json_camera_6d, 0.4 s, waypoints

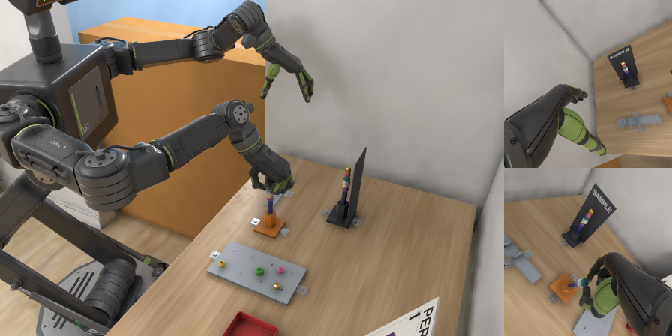R 44 60 1019, -8 81 58, 98 18 -12, 6, tips 18 32 107, 18 60 108, 7 45 64, -10 42 57, -22 41 52. L 89 -190 1127, 1 83 56, -99 -7 12, 96, tips 15 12 123, 21 -106 124, 4 -106 125, -13 -107 122, -28 -104 102. Base. Camera 1515, -1 -83 -56
{"right": {"position": [0.044, 0.060, 1.019], "rotation": [0.204, -0.553, 0.808, 0.976, 0.182, -0.121], "gripper": 0.006, "thumb": [0.018, 0.032, 0.107], "index": [0.018, 0.060, 0.108], "middle": [0.007, 0.045, 0.064], "ring": [-0.010, 0.042, 0.057], "little": [-0.022, 0.041, 0.052]}, "left": {"position": [0.089, -0.190, 1.127], "rotation": [-0.140, 0.552, -0.822, -0.990, -0.073, 0.120], "gripper": 0.096, "thumb": [0.015, 0.012, 0.123], "index": [0.021, -0.106, 0.124], "middle": [0.004, -0.106, 0.125], "ring": [-0.013, -0.107, 0.122], "little": [-0.028, -0.104, 0.102]}, "base": [0.000, 0.000, 0.000]}

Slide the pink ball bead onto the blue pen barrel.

{"right": {"position": [0.045, 0.124, 0.958], "rotation": [0.343, -0.528, 0.777, 0.939, 0.222, -0.264], "gripper": 0.018, "thumb": [0.017, 0.024, 0.107], "index": [0.017, 0.070, 0.107], "middle": [0.007, 0.043, 0.073], "ring": [-0.010, 0.040, 0.064], "little": [-0.021, 0.039, 0.058]}, "left": {"position": [0.088, -0.190, 1.126], "rotation": [-0.140, 0.553, -0.821, -0.990, -0.073, 0.120], "gripper": 0.096, "thumb": [0.015, 0.012, 0.123], "index": [0.021, -0.106, 0.124], "middle": [0.004, -0.106, 0.125], "ring": [-0.013, -0.107, 0.122], "little": [-0.028, -0.104, 0.102]}, "base": [0.000, 0.000, 0.000]}
